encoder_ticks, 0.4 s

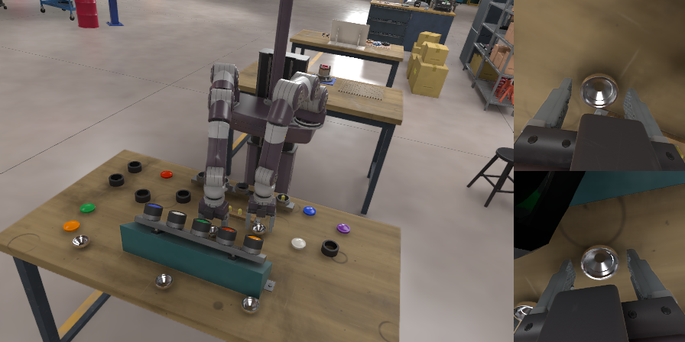R joints -21 68 25 44 0 43 20, 541 -3 875, 0 0 -100, 1 -100 0, 74. L joints -7 60 12 95 -1 13 23, 456 143 875, 1 0 -100, 26 -97 0, 74. Torso joints 835. Base. Camera 1452 397 1752, -82 -24 -53, -33 94 10
1809,2824,2330,2551,2053,2535,2278,74,1971,2725,2188,3128,2039,2191,2304,74,835,0,0,2048

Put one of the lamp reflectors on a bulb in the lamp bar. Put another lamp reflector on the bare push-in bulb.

1809,2825,2329,2551,2053,2537,2279,40,1970,2727,2187,3125,2042,2195,2303,41,835,0,0,2048
